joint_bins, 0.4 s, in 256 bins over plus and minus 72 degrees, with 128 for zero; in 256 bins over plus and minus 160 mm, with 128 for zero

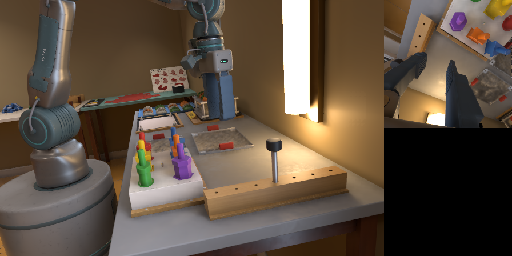R joints 34 16 99 0 65 -39, 449 -284 190, 0 1 -100, -7 100 1, 45. Torso joints 106. Base. Camera 197 -886 336, 28 92 -26, 94 -32 -11

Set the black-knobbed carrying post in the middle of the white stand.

135 147 99 128 138 108 129 128 128 128 128
